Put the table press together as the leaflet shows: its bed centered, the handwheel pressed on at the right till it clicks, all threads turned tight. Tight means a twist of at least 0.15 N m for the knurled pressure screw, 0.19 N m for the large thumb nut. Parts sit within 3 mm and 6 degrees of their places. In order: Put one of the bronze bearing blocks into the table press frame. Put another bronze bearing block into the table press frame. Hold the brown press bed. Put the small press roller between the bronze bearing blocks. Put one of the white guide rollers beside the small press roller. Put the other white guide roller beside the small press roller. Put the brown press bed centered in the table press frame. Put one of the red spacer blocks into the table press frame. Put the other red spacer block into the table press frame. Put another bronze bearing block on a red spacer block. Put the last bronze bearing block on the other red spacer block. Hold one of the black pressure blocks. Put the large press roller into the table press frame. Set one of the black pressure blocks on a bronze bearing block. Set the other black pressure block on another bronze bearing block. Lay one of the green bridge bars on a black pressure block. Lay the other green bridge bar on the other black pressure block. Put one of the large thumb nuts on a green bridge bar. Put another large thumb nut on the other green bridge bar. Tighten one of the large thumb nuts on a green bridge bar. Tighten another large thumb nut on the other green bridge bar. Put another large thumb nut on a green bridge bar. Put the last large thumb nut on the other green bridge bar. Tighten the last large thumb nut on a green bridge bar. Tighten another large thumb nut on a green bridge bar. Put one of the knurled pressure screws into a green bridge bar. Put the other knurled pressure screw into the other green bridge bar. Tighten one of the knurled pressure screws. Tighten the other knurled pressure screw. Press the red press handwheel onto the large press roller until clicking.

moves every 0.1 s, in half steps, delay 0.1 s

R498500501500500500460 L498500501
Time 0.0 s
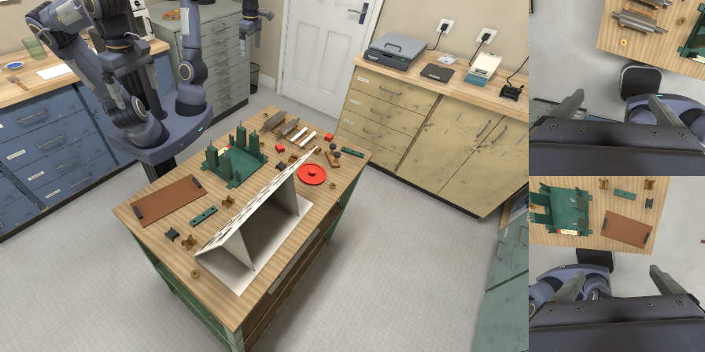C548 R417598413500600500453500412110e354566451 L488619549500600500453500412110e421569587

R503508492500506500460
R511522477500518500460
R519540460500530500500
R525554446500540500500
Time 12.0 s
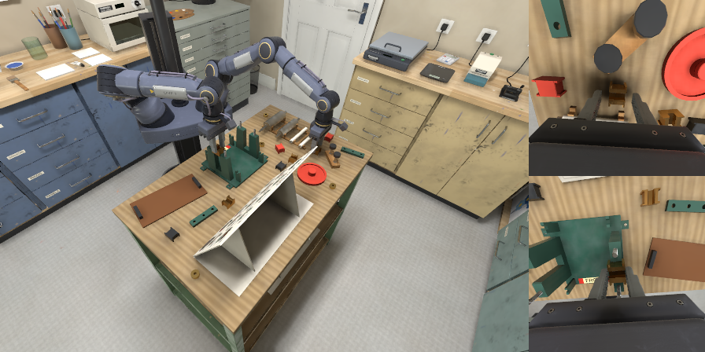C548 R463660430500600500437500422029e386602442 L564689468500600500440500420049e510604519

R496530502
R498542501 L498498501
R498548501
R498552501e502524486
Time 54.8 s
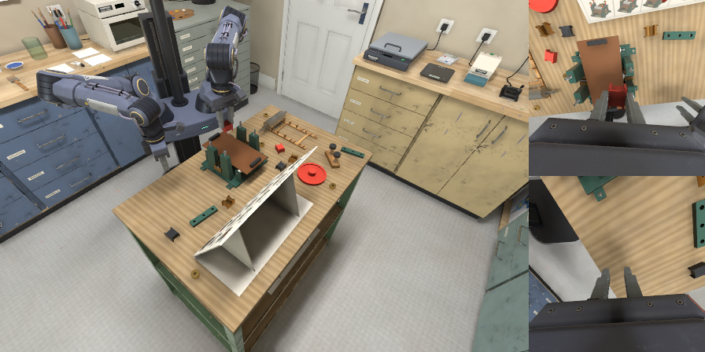C548 R417668414500600500550500413024e342606438 L468638433500600501426501433028e471581511

L463580482498474501500
L484580494498478501500e506514484
L496564500498488501500
L502540504500494500500
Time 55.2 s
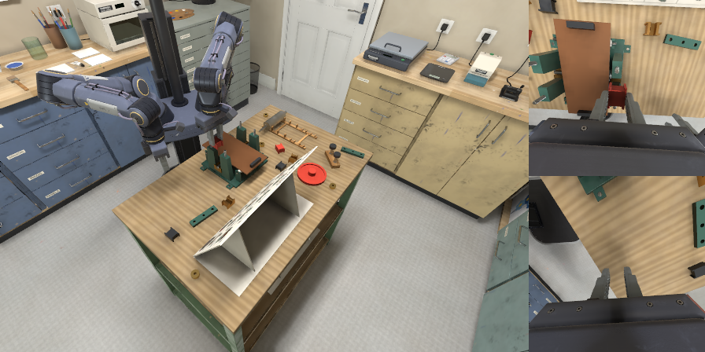C548 R417668414500600500550500413024e342606438 L462654430500600500437500422028e471583507

L500516504500498500500
hold
hold
L501498502
hold
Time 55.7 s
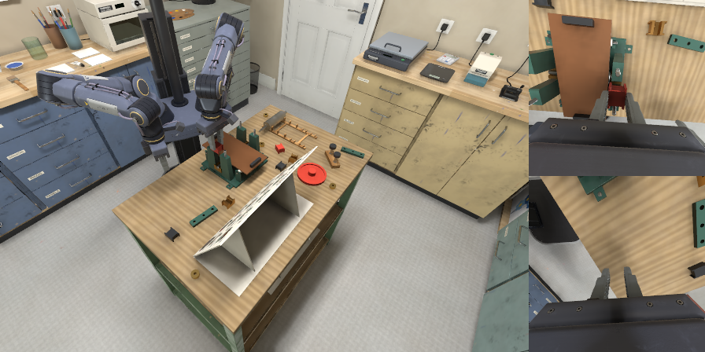C548 R417668414500600500550500413024e342606438 L462656430500600500438500422028e471583507

hold
R503498505 L504500505
hold
hold
hold
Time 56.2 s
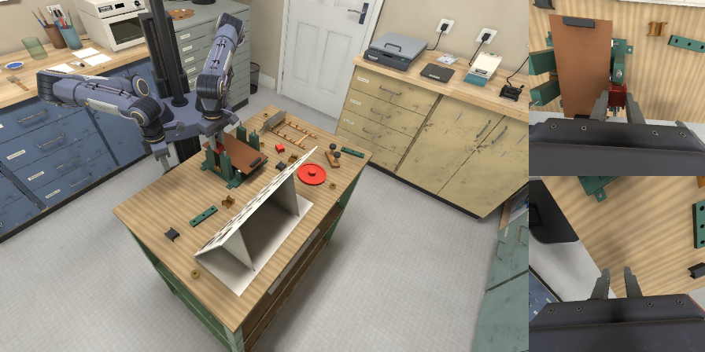C548 R417668414500600500550500413024e342606438 L463656430500600500437500422028e471583507

L499506503
L501512502
L502514504
L502512504
L499512503
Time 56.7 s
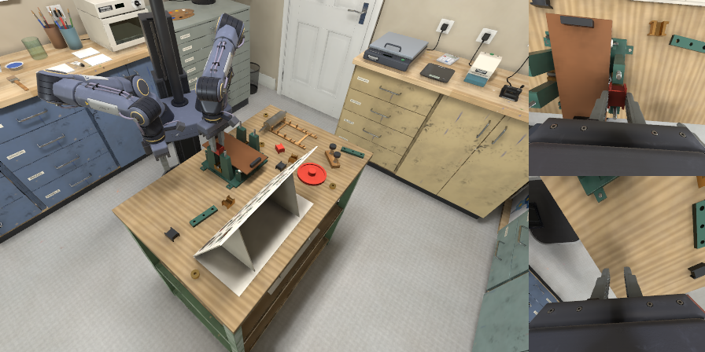C548 R417668414500600500550500413024e342606438 L463659430500600501437500422028e471584506

L499514503
L499524503
L499536503
L499544503
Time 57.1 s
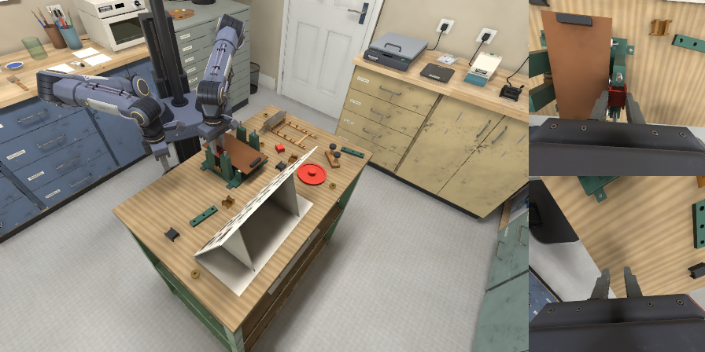C548 R417668414500600500550500413024e342606438 L463664430500600500438500422028e472585505

L500544504
L502542504
L499538503
L499520503
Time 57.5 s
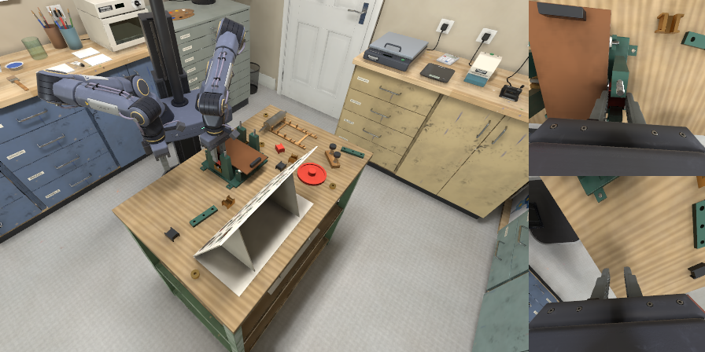C548 R417668414500600500550500413024e342606438 L463673430500600500437500422028e472587503

L499506503
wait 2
L499498503500500500510
L500498504498500501509
hold
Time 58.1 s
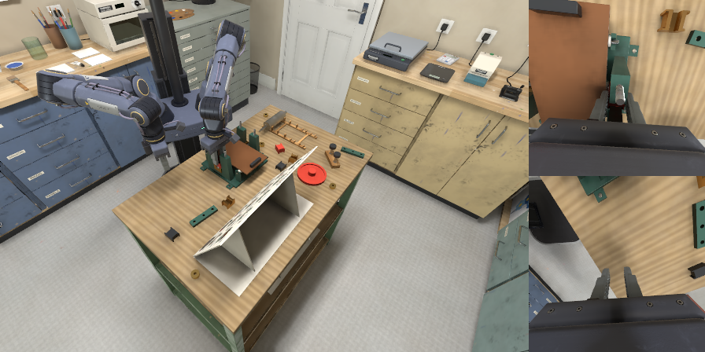C548 R417668414500600500550500413024e342606438 L463675430500600500438500422028e472587503

hold
L499498503
hold
L501486502
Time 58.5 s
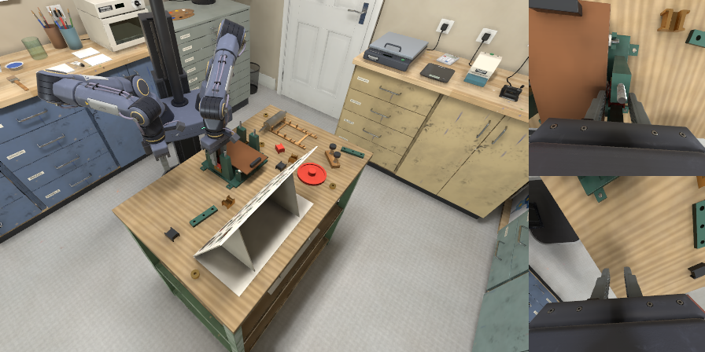C548 R417668414500600500550500413024e342606438 L463675430500600500438500422038e472587503

L501462502
L501432502
L501410502
L506406504502504499515
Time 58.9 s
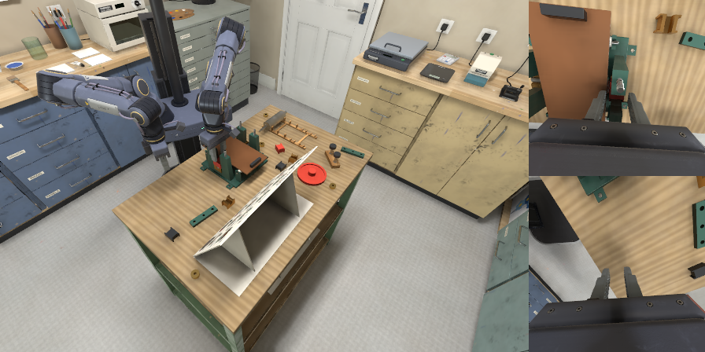C548 R417668414500600500550500413024e342606438 L463665430500600500438500422037e471584506

L518414505502508499500
L544438508500510500500
L576470510500514500500
L597498513500516500500
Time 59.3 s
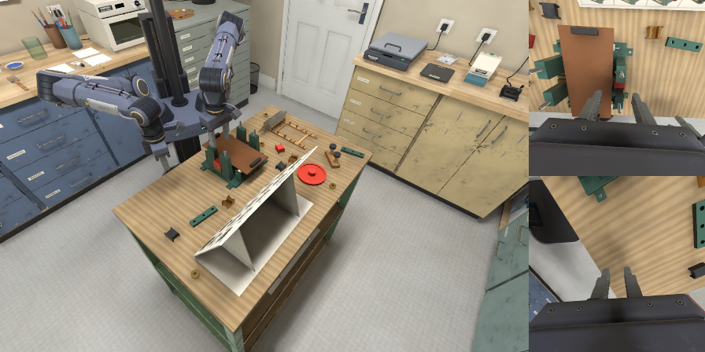C548 R417668414500600500550500413024e342606438 L470649431500600500433500426052e474583509

L605516516500516500500
L604524523500516500500
L598526533500516500500
L598530546499518498500
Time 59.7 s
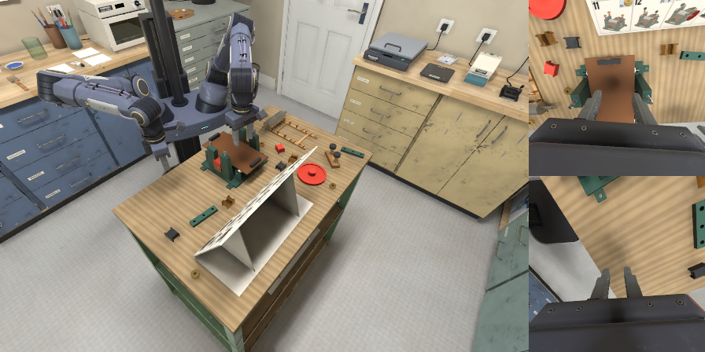C548 R417668414500600500550500413024e342606438 L492653434500600500424500435052e483585513

L590532559499518498500
L579530573500518500500
L567528581500516500500e537490558
L561530586500516500500
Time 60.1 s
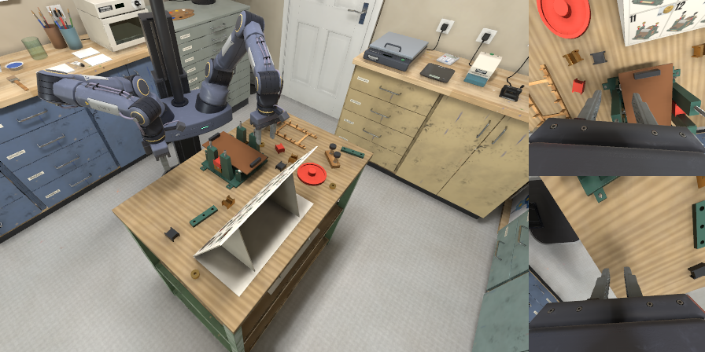C548 R417668414500600500550500413024e342606438 L511660448500600500416500446052e492583524

L556534589500516500500
L547540580500516500500
L536548562500514500500
L523554540500510500500
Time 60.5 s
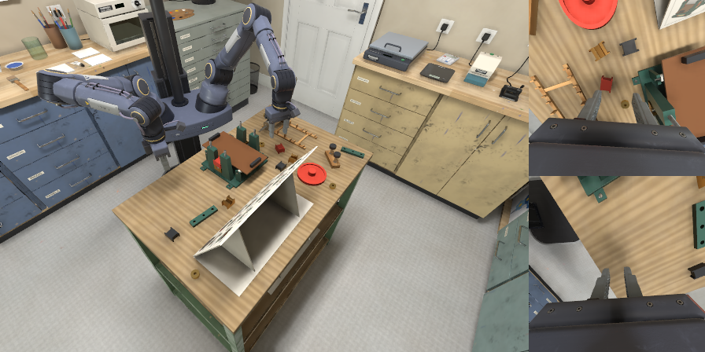C548 R417668415500600500550500413024e342606438 L522668465500600500410500456052e496581534

L509550520
L501536506
hold
L498502501
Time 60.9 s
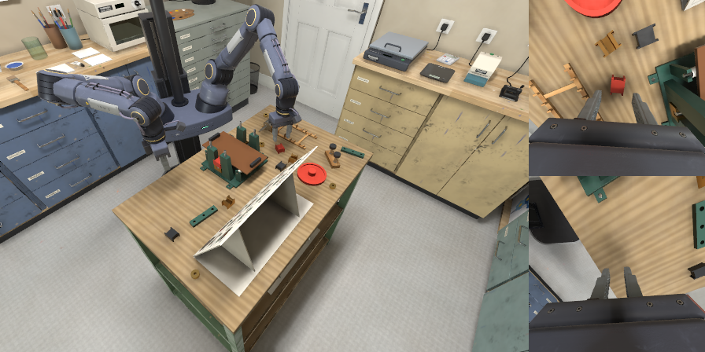C548 R417668414500600500550500413024e342606438 L524678469500600500409499459052e498583533

hold
L498498501
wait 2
L496498500
hold
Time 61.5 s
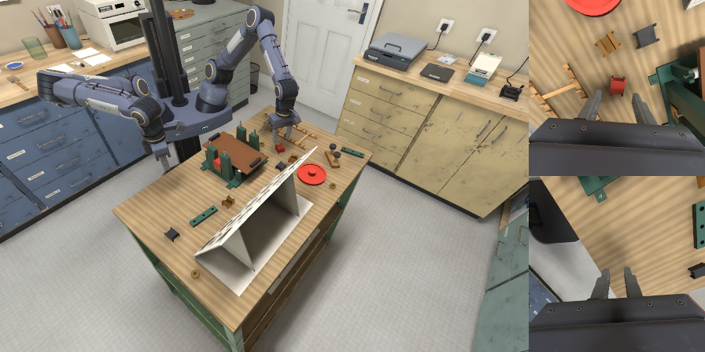C548 R417668414500600500550500413024e342606438 L524678468500600500409500459052e498583533

hold
hold
L501524502500504500500
L501546502499506498500
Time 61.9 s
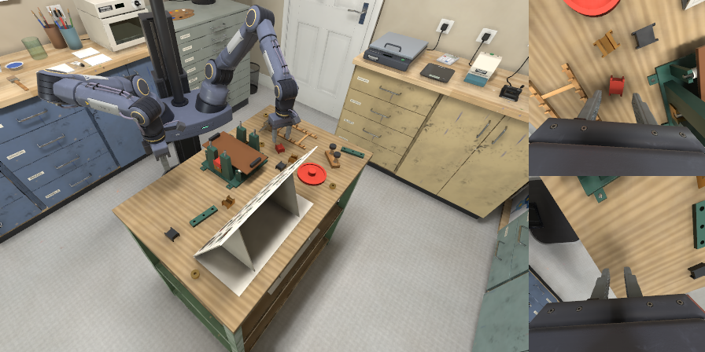C548 R417668414500600500550500413024e342606438 L524680468500600500408500460052e498583533

L501552502501506497500
L499540503500502500467
L498524501500500500500
L499510503
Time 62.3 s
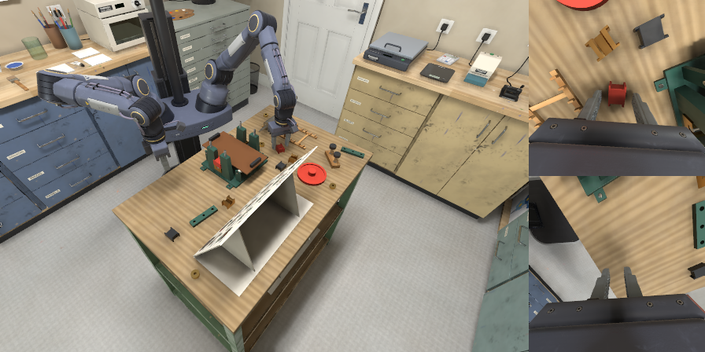C548 R417668414500600500550500413024e342606438 L524689468500600500407500462052e500586529

hold
hold
hold
hold
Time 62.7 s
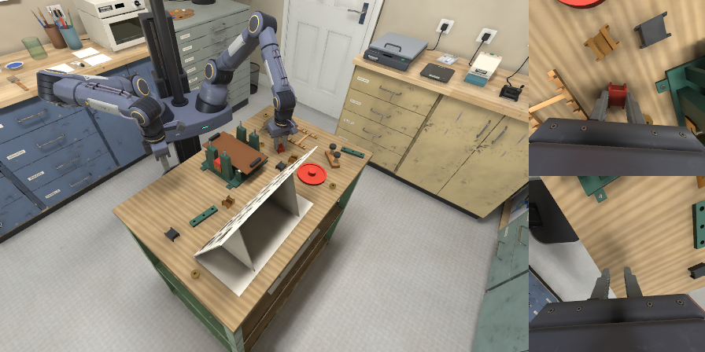C548 R417668414500600500550500413024e342606438 L524689468500600500407501462028e500587529

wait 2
L498476501500494500500
L498452501500484500500
L498430501500466500500
L499420503500452500500
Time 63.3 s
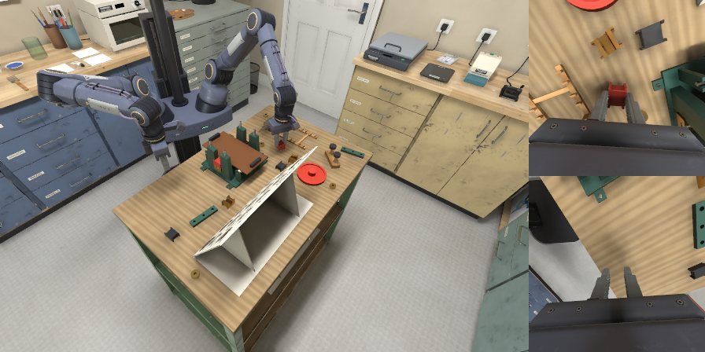C548 R417668414500600500550500413024e342606438 L524680468501600500413501450028e498583532

L498414501500446500500
L498418501500446500500
L498434501500456500500
L501454502500470500500
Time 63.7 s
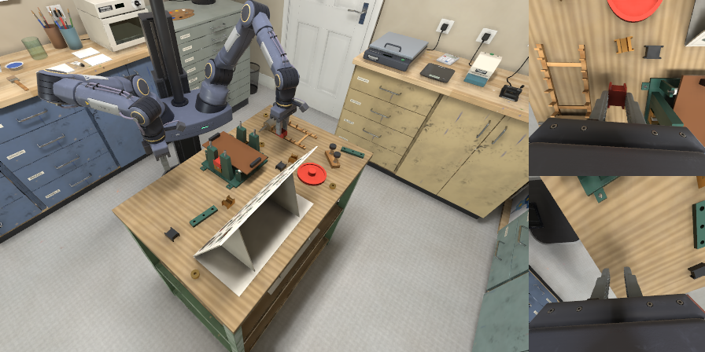C548 R417668414500600500550500413024e342606438 L524664468501600500438501422028e492578535

L499478503500484500500
hold
L499498503
hold
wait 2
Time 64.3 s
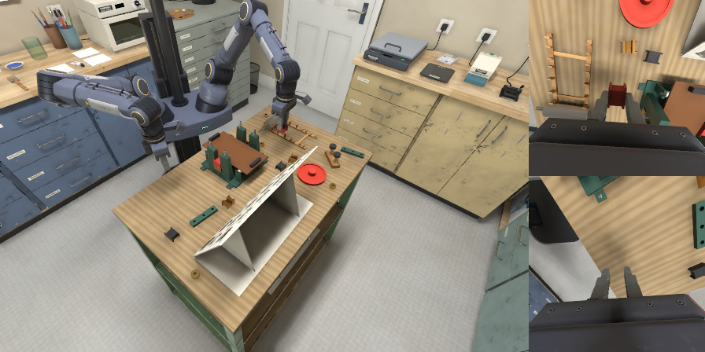C548 R417668414500600500550500413024e342606438 L524661468500600500444501417028e491578536

B500498504
B500492515
B501484531
B502476547
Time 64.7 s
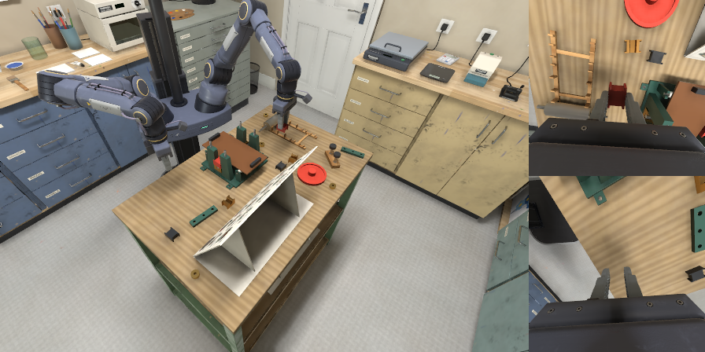C548 R421668414500600500554500416024e344606433 L525661473500600500447500415028e489578538

R497500499 B502471558
B502467565
B503466567
B503467565
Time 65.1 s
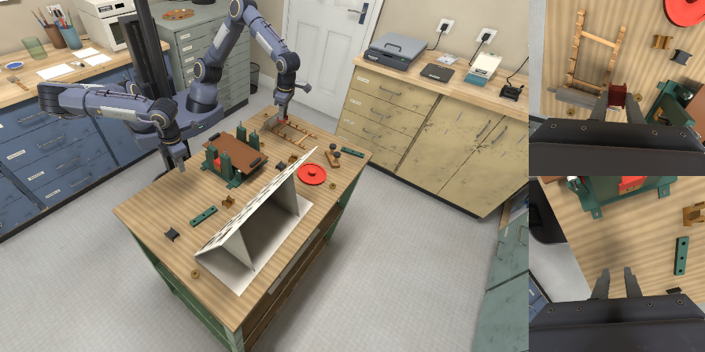C548 R433668412500600500568500427024e355606418 L525661490500600500464500407028e478578548

B503470561
B502476548
B501483534
B500492517
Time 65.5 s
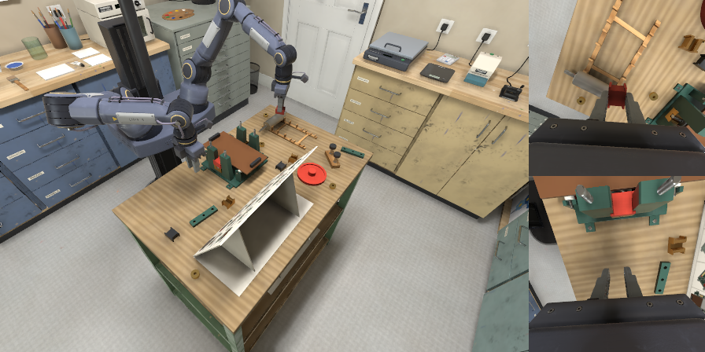C548 R444668413500600501579500438024e366606407 L523661503500600501479501402028e468578553

hold
hold
hold
hold
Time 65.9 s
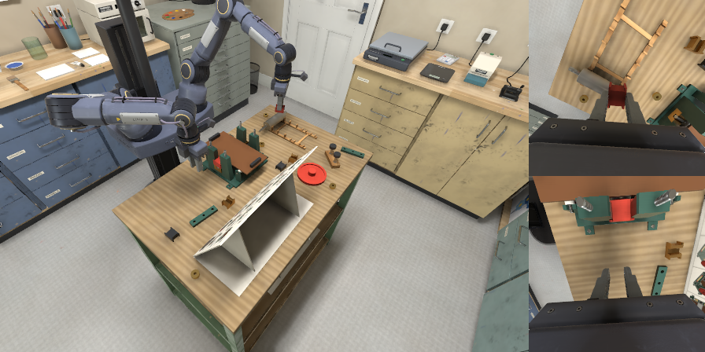C548 R445668414500600500579500439024e367606406 L523661504500600500479501402028e467578554

hold
B506499500
B519498501
B531496501
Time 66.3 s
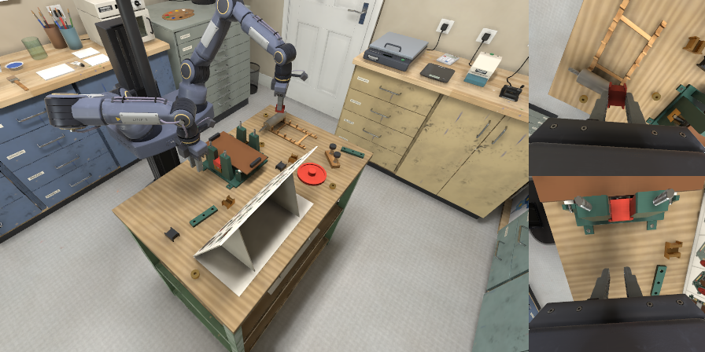C548 R447668412501600500579500439024e370606404 L525660503501600500479500402028e470578551

B534496501
B525497501
hold
hold
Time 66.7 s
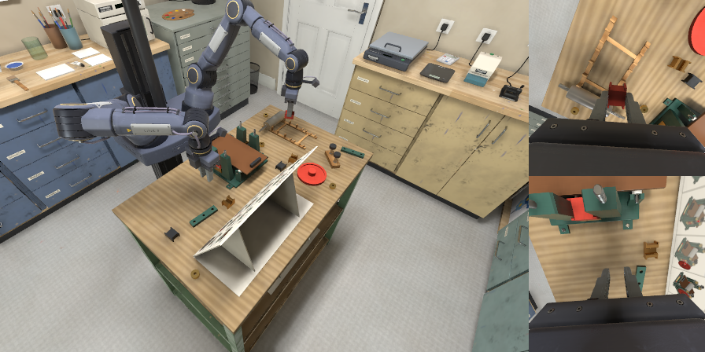C548 R456669403500600501579501439024e377606396 L533661494500600501480501402028e477578544

hold
hold
hold
hold
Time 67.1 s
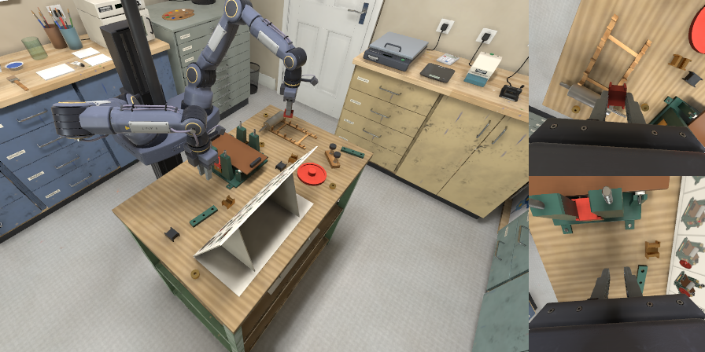C548 R455669404500600501579500439024e377606396 L533661495500600501480501402028e476578544

hold
R515504490500500500528 L492478497500504500500
R538510477 L485458492500510500500
R558516468 L469448477500514500500
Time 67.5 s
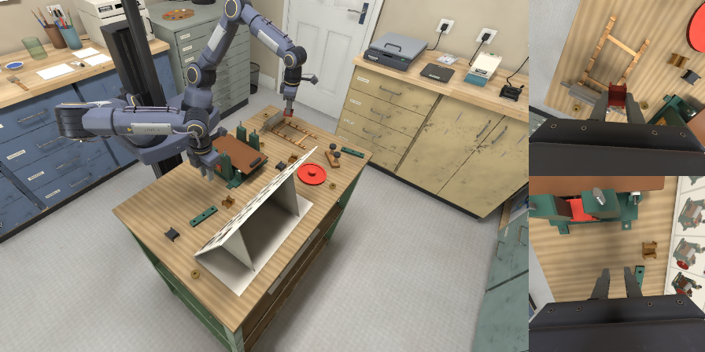C548 R459670401500600501579500439029e381608396 L531657494500600500476501403028e475577545

R567520464 L450446464500516500500
R564522463e567540501 L435452451500518500500
R553522468497498499500e556538502 L425460445500520500500
R531528481 L419468441498522501500
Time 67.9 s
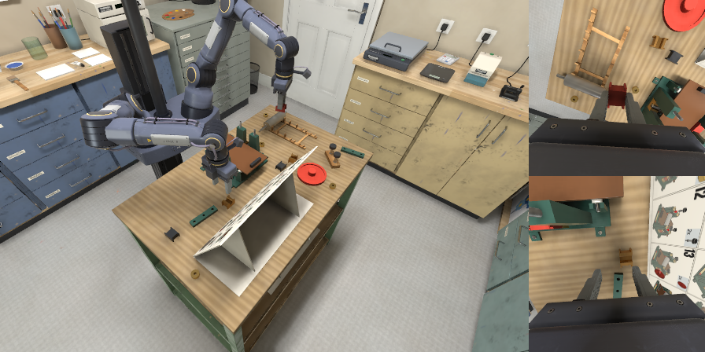C548 R473674393500600501580501440052e394616396 L518647484501600500463501407028e470573545

R511532495 L420476445499520503500
R500522500 L420482445501520502500
L419490441500520500500
L422502444498518501500
